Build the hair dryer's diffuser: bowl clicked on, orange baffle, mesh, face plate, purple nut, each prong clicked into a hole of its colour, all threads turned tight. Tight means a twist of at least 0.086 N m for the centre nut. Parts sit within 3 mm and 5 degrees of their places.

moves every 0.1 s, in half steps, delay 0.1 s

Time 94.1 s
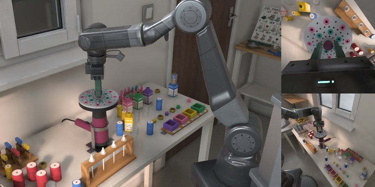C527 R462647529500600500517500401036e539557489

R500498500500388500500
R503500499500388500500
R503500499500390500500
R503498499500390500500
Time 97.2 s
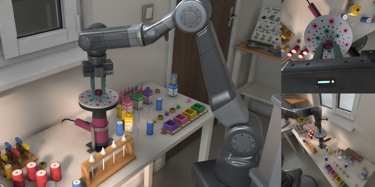C527 R461647529500600500598500518027e540557489

R503500499500612500500
R504500500500612500500
R504500500500610500500
R504500500500610500500
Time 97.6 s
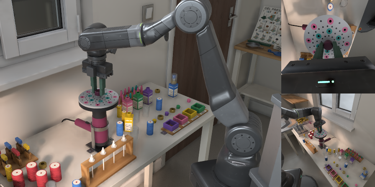C527 R461647529500600500579500439027e539557489

R504500500500612500500
R504500500500612500500
R504500500500610500500
R504500500500610500500
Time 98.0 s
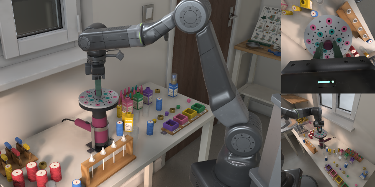C527 R461647529500600500508500400027e539557489

R504500500500610500500
R504500500500612500500
R504500500500612500500
R504500500500610500500
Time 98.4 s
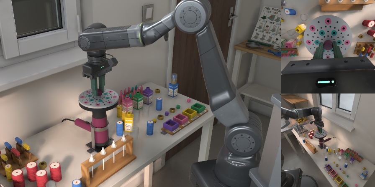C527 R461647529500600500432500427027e539557489

R504500500500610500500
R504500500500612500500
R504500500500612500500
R504498500500610500500
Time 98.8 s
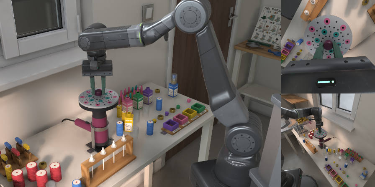C527 R461647529500600500400500501027e539558489

R503498499500610500500
R504498502500612500500
R504498500500614500507
R503498499500590500500
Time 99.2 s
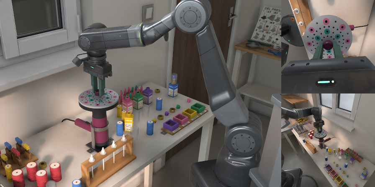C527 R462647529500600500433500574028e539557489

R501500498500554500500
R503500499500526500500
hold
hold
